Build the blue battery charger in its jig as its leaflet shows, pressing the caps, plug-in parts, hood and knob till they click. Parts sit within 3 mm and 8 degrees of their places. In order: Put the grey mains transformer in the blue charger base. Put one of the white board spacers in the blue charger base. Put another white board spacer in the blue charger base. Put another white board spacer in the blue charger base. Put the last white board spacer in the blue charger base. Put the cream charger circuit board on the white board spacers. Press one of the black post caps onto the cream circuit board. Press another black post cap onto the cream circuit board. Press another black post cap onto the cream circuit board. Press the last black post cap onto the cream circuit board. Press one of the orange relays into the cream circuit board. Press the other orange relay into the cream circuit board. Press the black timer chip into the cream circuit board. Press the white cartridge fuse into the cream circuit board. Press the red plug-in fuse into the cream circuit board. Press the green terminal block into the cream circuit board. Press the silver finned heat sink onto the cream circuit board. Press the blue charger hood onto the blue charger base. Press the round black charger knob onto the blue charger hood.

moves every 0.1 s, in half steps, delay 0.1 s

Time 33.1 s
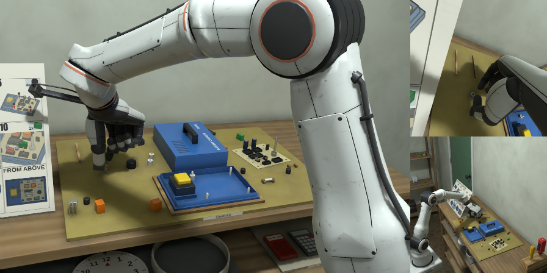C524 R458616456500600499515501599006t524547654i525587657m509561605r486557594l470556584e534516361

hold
hold
R504498500
hold
hold
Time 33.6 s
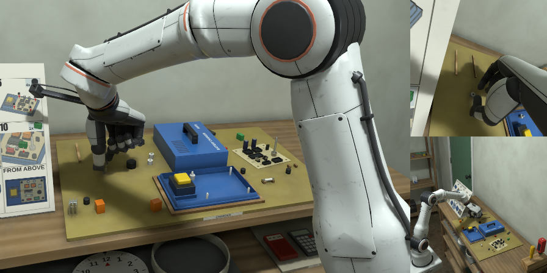C524 R459616456500600499515501599006t524547654i525587657m509561605r486557594l470556584e534516361

hold
R502500501502500501500
R500504500
R498508499
R496508499500502500500
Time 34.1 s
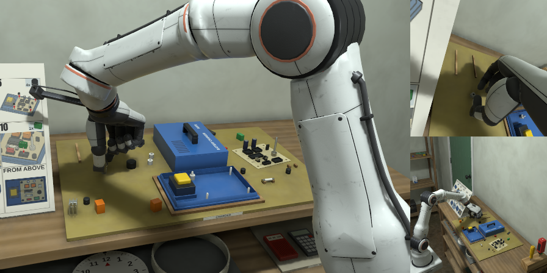C524 R458618456500600500516500599006t524547654i525587657m509561605r486557594l470556584e534517362

R498508499
R500508500
R503510499501500503500
R503510499
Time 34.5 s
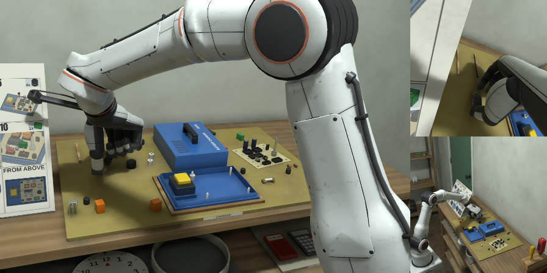C524 R457620457500600500516500599006t524547654i525587657m509561605r486557594l470556584e533517362

R503508499
R503508499
R503506499
hold
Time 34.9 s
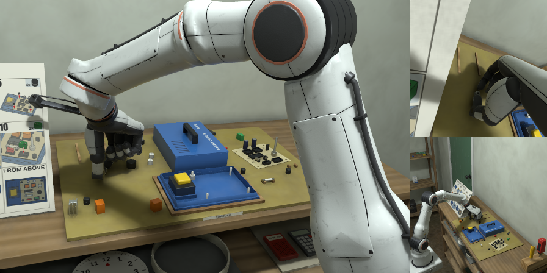C524 R457622457499600500516500599006t524547654i525587657m509561605r486557594l470556584e532517362

hold
Rt500501500i500498500
Rt500505500i500495500
hold
Ri501495500
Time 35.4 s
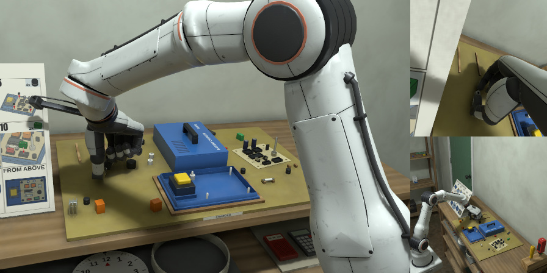C524 R458622457499600500516500599000t524551654i525583657m509561605r486557594l470556584e532517362

Rt500502501i501495500
Rt500498500i500499499
Rt500501499i500498498m500500498r500500498l500500499
Rt501504497i501496497m500499495r500500496l501500496
